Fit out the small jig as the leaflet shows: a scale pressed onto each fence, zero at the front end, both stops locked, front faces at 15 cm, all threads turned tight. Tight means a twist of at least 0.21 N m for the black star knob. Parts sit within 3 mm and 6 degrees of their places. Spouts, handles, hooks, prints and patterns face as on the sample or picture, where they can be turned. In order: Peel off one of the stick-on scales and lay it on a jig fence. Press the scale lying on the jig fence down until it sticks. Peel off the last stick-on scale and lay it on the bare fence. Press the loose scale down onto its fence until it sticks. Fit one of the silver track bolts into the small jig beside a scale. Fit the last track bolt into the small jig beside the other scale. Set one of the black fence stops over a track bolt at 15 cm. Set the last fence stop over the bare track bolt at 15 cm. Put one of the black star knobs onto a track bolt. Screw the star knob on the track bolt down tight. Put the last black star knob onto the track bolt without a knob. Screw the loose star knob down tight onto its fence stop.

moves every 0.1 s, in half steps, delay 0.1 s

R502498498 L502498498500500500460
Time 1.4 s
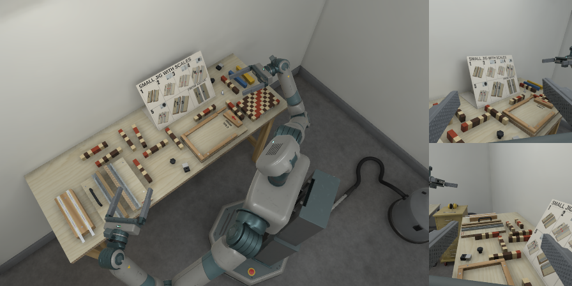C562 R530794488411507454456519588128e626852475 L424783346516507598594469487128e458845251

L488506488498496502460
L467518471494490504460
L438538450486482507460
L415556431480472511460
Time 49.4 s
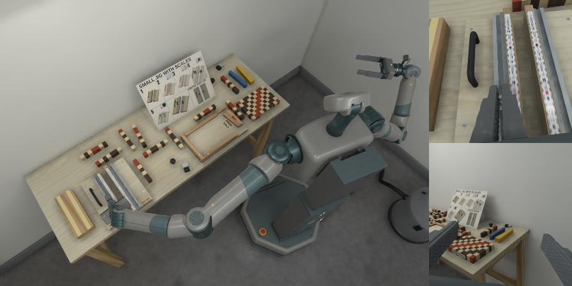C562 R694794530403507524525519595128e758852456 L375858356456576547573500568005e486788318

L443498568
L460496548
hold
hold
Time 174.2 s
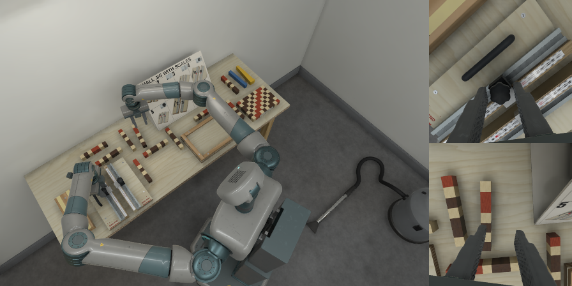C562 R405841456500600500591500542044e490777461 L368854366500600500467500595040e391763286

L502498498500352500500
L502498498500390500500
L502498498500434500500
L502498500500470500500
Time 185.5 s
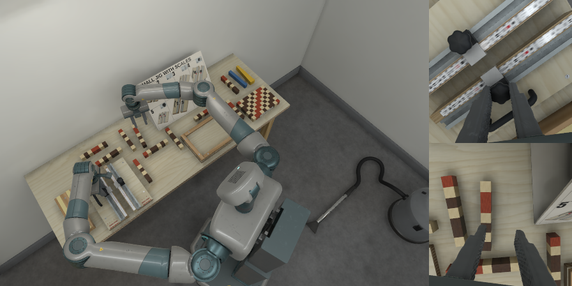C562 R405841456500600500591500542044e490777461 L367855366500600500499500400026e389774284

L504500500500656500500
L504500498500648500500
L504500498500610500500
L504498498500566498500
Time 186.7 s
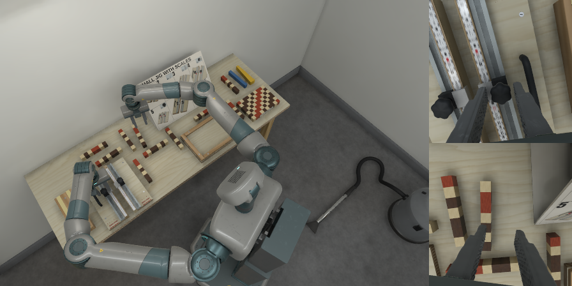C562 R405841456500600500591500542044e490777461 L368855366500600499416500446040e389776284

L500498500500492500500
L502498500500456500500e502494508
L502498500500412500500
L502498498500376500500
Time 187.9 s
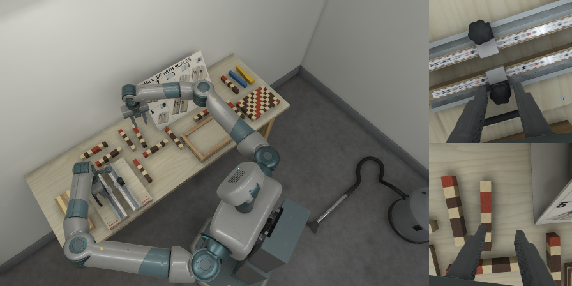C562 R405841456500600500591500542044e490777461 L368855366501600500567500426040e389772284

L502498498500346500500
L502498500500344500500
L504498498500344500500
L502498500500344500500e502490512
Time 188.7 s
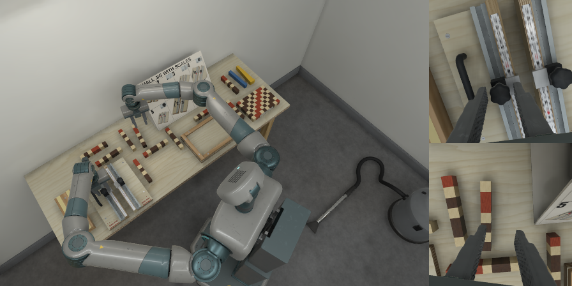C562 R405841456500600500591500542044e490777461 L368855366500600501572499570040e390768285

L502498498500344500500
L502498498500344500500
L502496500500344500500
L502498500500344500500
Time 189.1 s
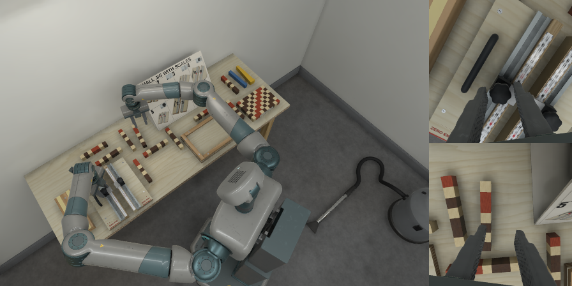C562 R405841456500600500591500542044e490777461 L368855366500600501499499600040e390765285

L502498498498344500500e505482520
L502498498498346500500
L502498498500352500500
L502498498500390500500
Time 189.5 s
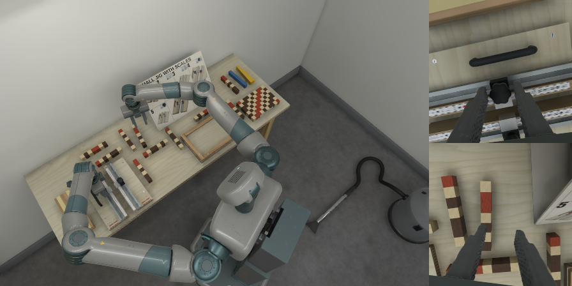C562 R405841456500600500591500542044e490777461 L368855366500600500427500569040e391762287

L502498498500434500500
hold
L502498500
hold
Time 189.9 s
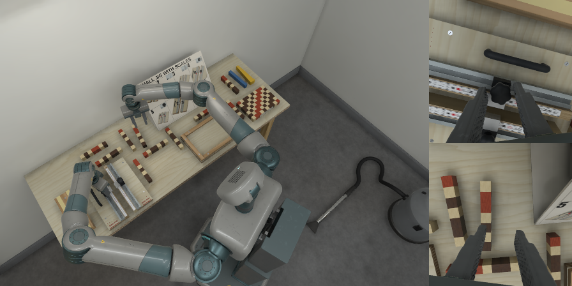C562 R405841456500600500591500542044e490777461 L368855366500600500411500545040e391761287

L502498500500500500493
hold
L502498498500500500493
hold
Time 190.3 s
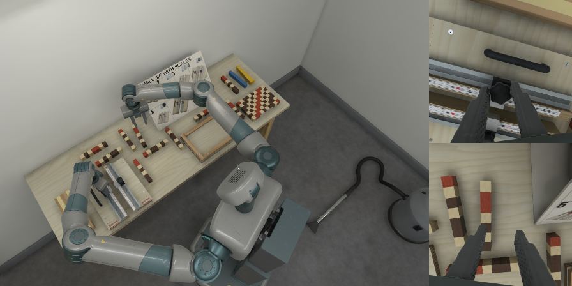C562 R405841456500600500591500542044e490777461 L368855366500600500411500545029e391761287

L502498498500500500493
hold
L502498498500508500500
L502498498500544500500
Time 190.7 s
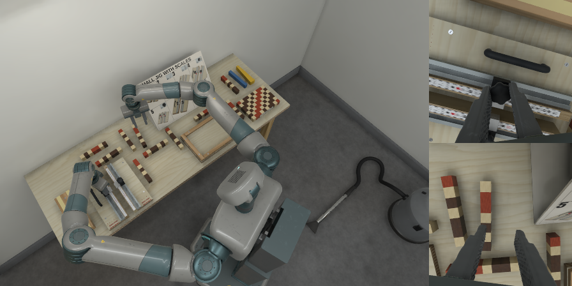C562 R405841456500600500591500542044e490777461 L368855366500600500411500546026e391761287

L502498498500588502493
L502498498500624502504
L502498498500644502500
L502498498500652500500e496522500
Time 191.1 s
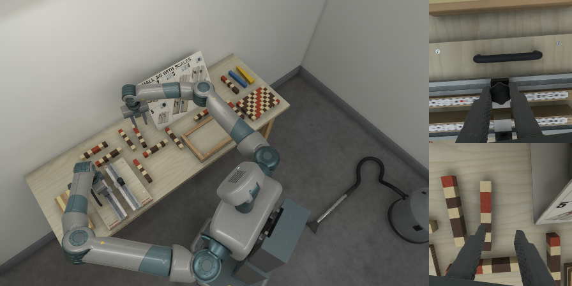C562 R405841456500600500591500542044e490777461 L368855366499600500445500584026e391764286

L502498500500654500500
L502498500500656500500
L502498500500656500500
L502498500502656500500
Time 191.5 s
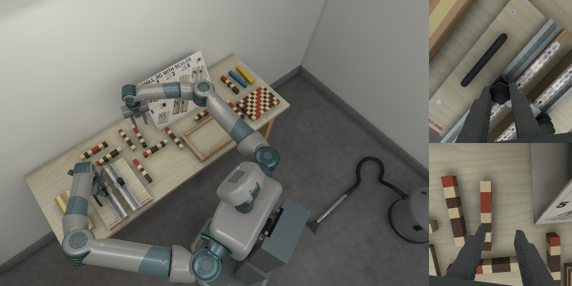C562 R405841456500600500591500542044e490777461 L368855366500600500522500597026e390766285

L502498500502656500500
L502498500502656500500e498516500
L502498500500656500500
L502498500500654500500
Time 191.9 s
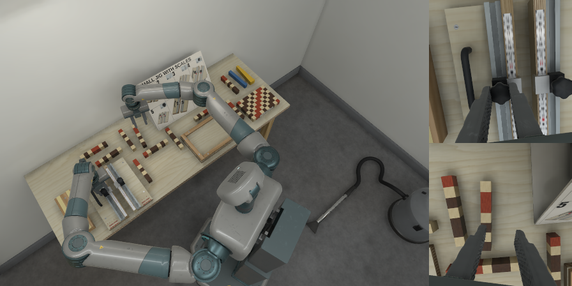C562 R405841456500600500591500542044e490777461 L368855366500600500586500551026e390769285

L502498500500654500500
L502498500502656500500
L504498500502656500500
L504498500502656500500
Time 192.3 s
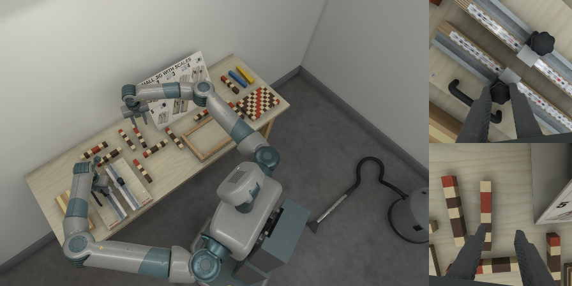C562 R405841456500600500591500542044e490777461 L367855366500600500596500473026e389771284

L504498500500656500500e500514504
L504498500500656500500
L504498500500656498500
L504498500500656498500
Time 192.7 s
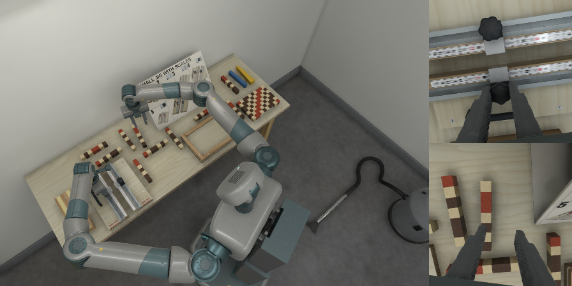C562 R405841456500600500591500542044e490777461 L367855366500600500547500412026e389773284

L504498500500656498500e500514508
L504498500500656500500
L504498498500656500500
L504498498500656500500
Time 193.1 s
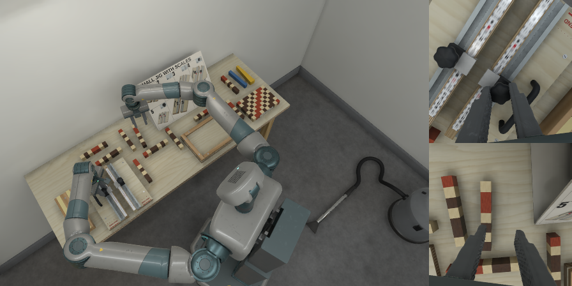C562 R405841456500600500591500542044e490777461 L367855366500600500468500405026e389774284

L504498498500648500500
L504498498500610498500
L504498498500566500500
hold
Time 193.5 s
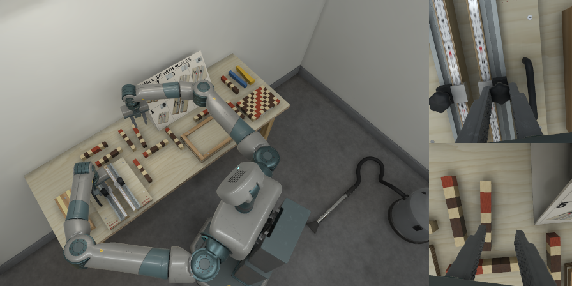C562 R405841456500600500591500542044e490777461 L368855366500600500418500443026e389776283

hold
hold
hold
L502498500500500498514
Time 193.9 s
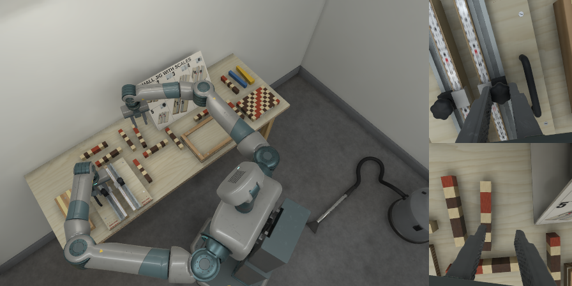C562 R405841456500600500591500542044e490777461 L368855366500600500415500447026e389776283

hold
hold
hold
L502498498500494500500e502494508
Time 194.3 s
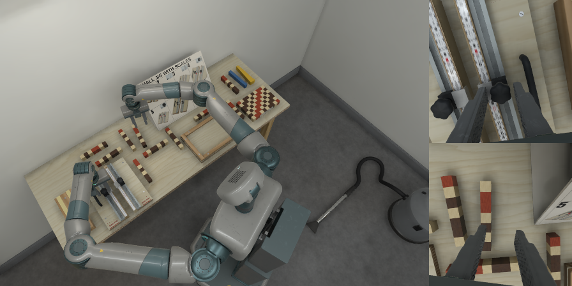C562 R405841456500600500591500542044e490777461 L368855366500600500415500447040e389776284

L504498498500456500500
L504496498500412500500
L502496500500374500500
L502498498498356500500
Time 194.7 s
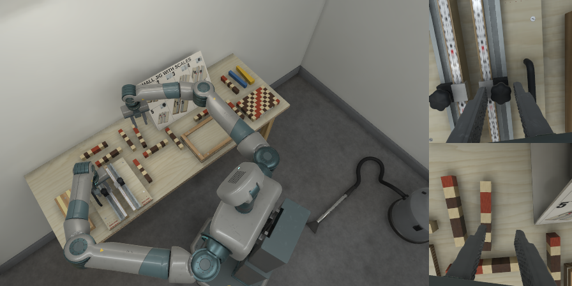C562 R405841456500600500591500542044e490777461 L368855366500600500438500422040e389775284

L502498498498348500500
L502498498500346500500
L502498500500346500500e502490506
L502498500500346500500
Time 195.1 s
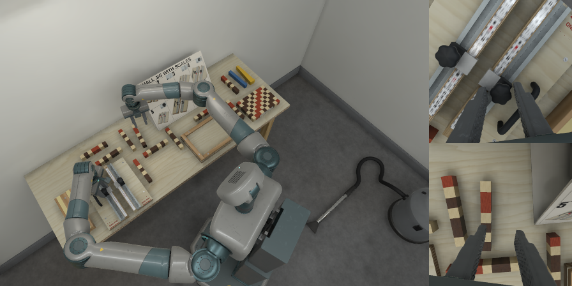C562 R405841456500600500591500542044e490777461 L368855366501600500512500401040e389774284

L502496500500344500500
L502498500500344500500
L502498498500344500500
L502498498500346500500
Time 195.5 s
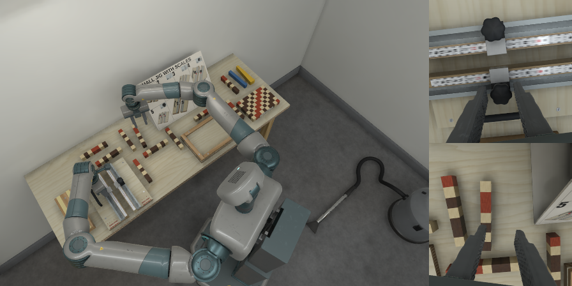C562 R405841456500600500591500542044e490777461 L368855366501600500580500440040e389772284

L502498498500346500500e502490506
L502498498500346500500
L502498500500344500500
L502498500500344500500
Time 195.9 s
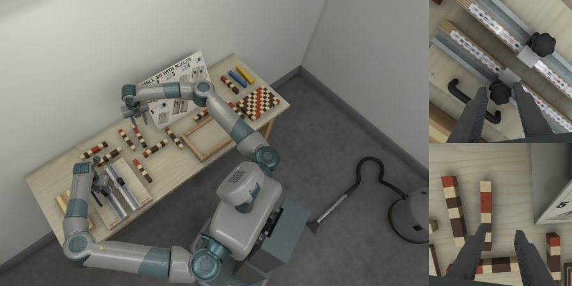C562 R405841456500600500591500542044e490777461 L368855366501600501599499516040e390770284

L502498498500344500500
L502498498500344500500e504484510
L502498498500344500500
L502496500500346500500
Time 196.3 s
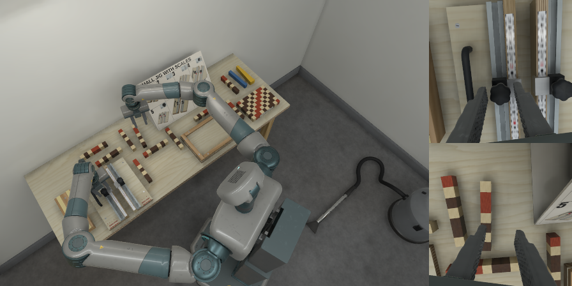C562 R405842456500600500591500542044e490777461 L368855366500600501556499583040e390768285

L502496500500346500500
L502498500500346500500
L502498498500344500500
L502498498498344500500
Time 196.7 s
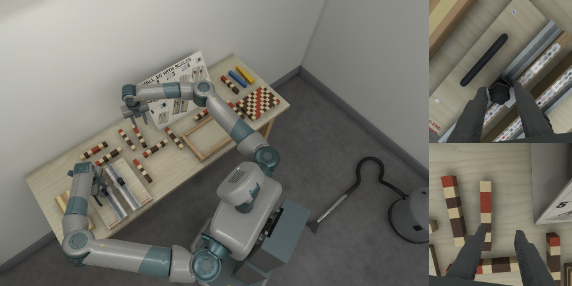C562 R405841456500600500591500542044e490777461 L368855366500600501480499598040e390765285

L502498498498344500500e505482518
L502498500500352500500
L502498498500390500500
L502498498500434500500
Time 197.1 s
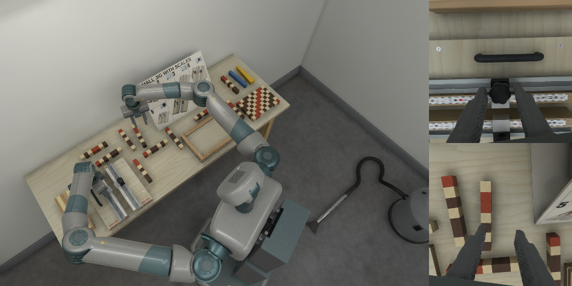C562 R405841456500600500591500542044e490777461 L368855366500600500418500557040e391762287

hold
hold
hold
L502496500500500500493
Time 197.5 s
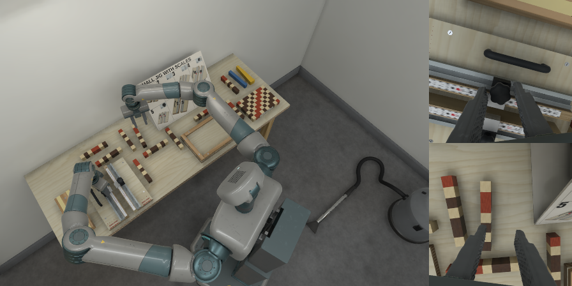C562 R405841456500600500591500542044e490777461 L368855366500600500411500546040e391762287

hold
L502496500500500500493
L502498498
L502498498500500500493
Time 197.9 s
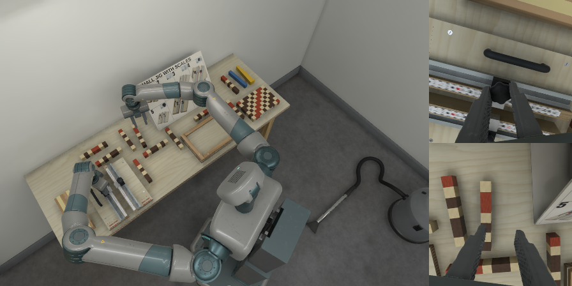C562 R405841456500600500591500542044e490777461 L368855366500600500411500546027e391762287

hold
L502498498500508500500
L502498498500544500500
L502498498500586500500
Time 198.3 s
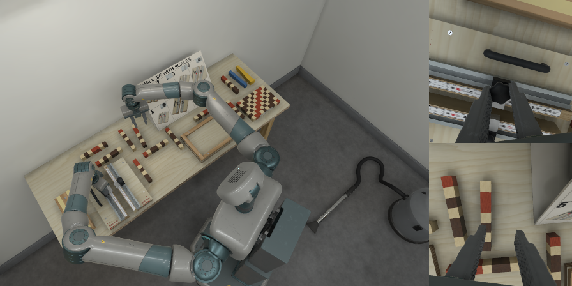C562 R405841456500600500591500542044e490777461 L368855366500600500413500550026e391762287

L502498500500622502500
L502498500500642502500
L502498500502648500500
L502498500502652500500e496522496
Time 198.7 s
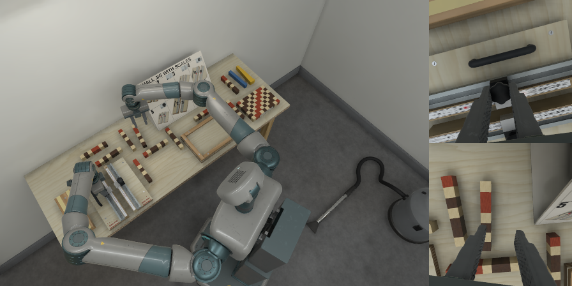C562 R405841456500600500591500542044e490777461 L368855366499600500463500593026e390765286

L502498500502652500500
L502498500502652500500
L502498500500652500500
L502498500500654500500
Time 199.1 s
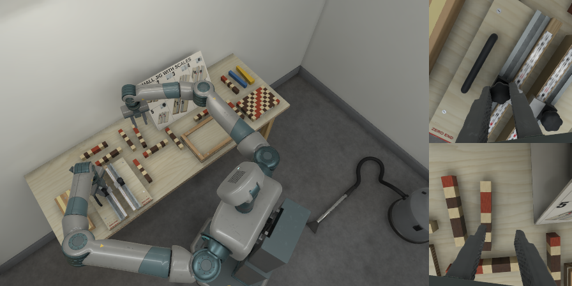C562 R405841456500600500591500542044e490777461 L368855366500600500539500592026e390767285

L502498500502654500500e498516502
L502498500502654500500
L502498500502652500500
L502498500500652500500
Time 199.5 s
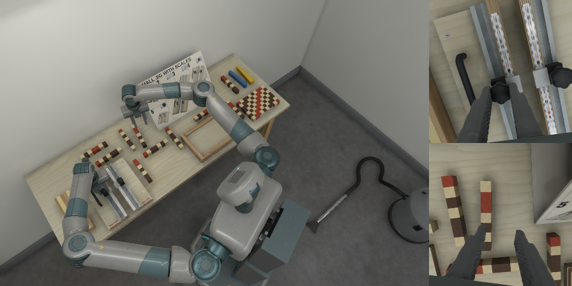C562 R405841456500600500591500542044e490777461 L368855365500600501593500536026e390769284

L502498500500652500500
L504498500500654500500
L504498500500654500500e500512508
L504498500500654500500
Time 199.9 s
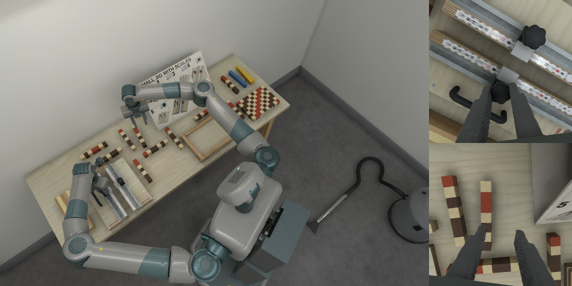C562 R404841456500600500591500542044e490777461 L367855365501600501591500459026e389772284

L504498500500654500500
L504498500500656500500
L504498500500656500500
L504498500500650500500
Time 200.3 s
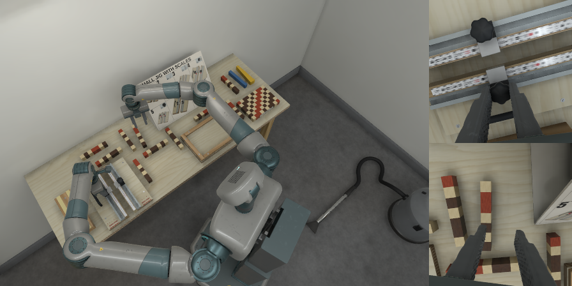C562 R405841456500600500591500542044e490777461 L367855366501600500536500407027e389773284

L504498500500614500504
hold
L502498500500536500504
hold
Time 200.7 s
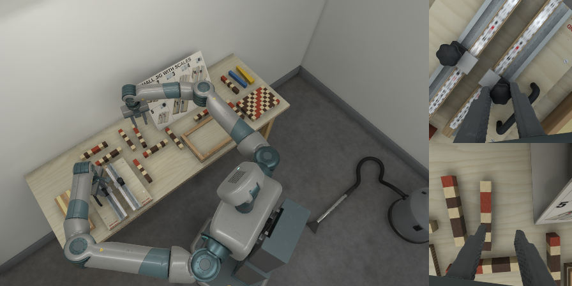C562 R405841456500600500591500542044e490777461 L368855366501600500491500400030e389774284

hold
hold
hold
hold
L502498500500504500514
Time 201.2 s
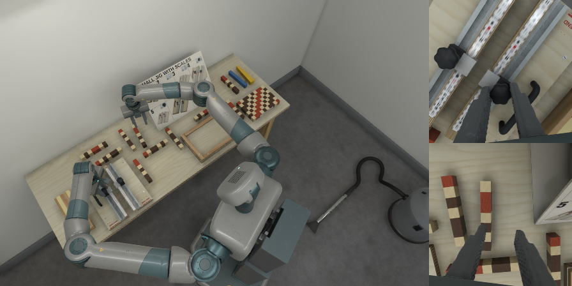C562 R405841456500600500591500542044e490777461 L368855366501600500488500401030e389775284

hold
hold
hold
L502486498
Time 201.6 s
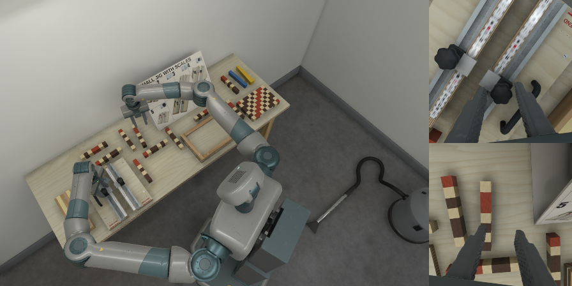C562 R405842456500600500591500542044e490777461 L368855366501600499486500401044e389775284

L502466498
L504440496502500500536e502468500
L506416494
L513396486
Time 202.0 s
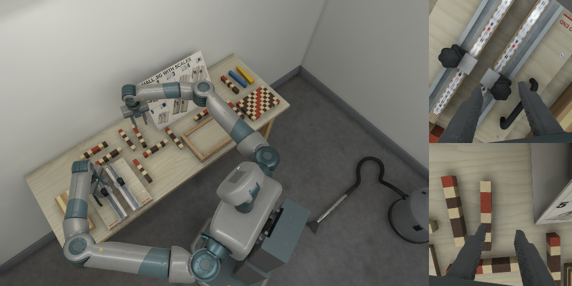C562 R405841456500600500591500542044e490777461 L368848366501600500486500401080e389771283

L519378479
L521378475
L523390475
L519418479498500500500
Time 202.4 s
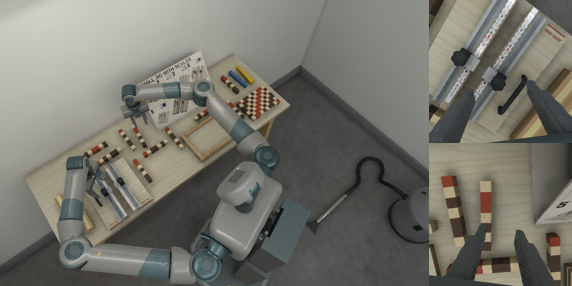C562 R405841456500600500591500542044e490777461 L370831362501600501486501401080e390762279

L513450486
hold
L504490496
hold
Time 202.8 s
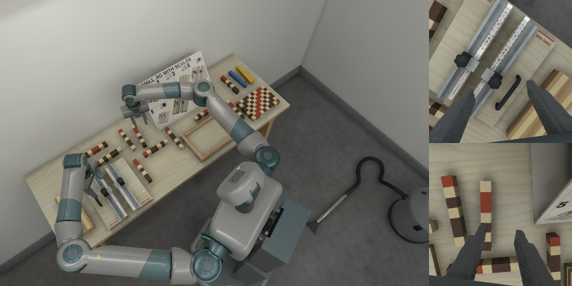C562 R405841456500600500591500542044e490777461 L371825361501600500486500401080e391759278

hold
hold
hold
hold
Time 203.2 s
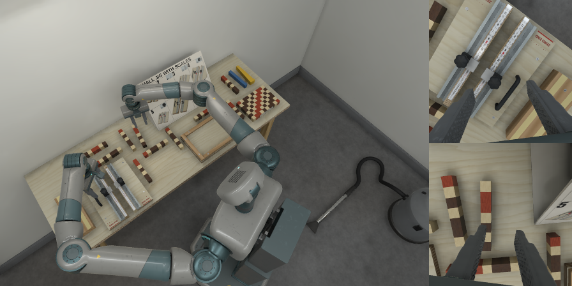C562 R405841456500600500591500542044e490777461 L372825361501600500486500401080e391759278

hold
hold
hold
hold
